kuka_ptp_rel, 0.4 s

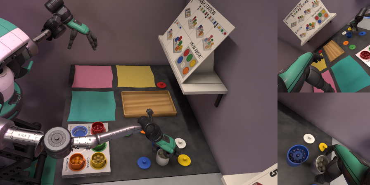R joints 94 17 -70 36 -126 60 -150, 790 -207 836, 0 0 -100, 99 -14 0, 79, tips 15 0 125, 24 94 126, 6 95 126, -10 40 66, -21 40 59. L joints 113 57 -46 121 87 -115 59, 417 202 1138, 0 1 -100, -100 -1 0, 96, tips 15 12 123, 21 -106 124, 4 -106 125, -13 -107 122, -28 -104 102. Torso joints 158. Base. Camera 522 -800 1694, 15 76 -64, 99 -12 10

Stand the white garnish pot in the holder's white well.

R: PTP_REL {A1 -0.96, A2 -0.57, A3 -0.18, A4 -1.29, A5 0.14, A6 -1.54, A7 -0.23}
R: GRIP(74.6)
R: SET_thumb({thumb_x 0.2, thumb_y 1.6, thumb_z -0.6})
R: SET_index({index_x -0.1, index_y -1.7, index_z -0.1})
R: SET_middle({middle_x 0.0, middle_y -2.1, middle_z 0.0})
R: SET_ring({ring_x 0.1, ring_y -0.1, ring_z 0.3})
R: SET_little({little_x 0.4, little_y -0.6, little_z 0.0})
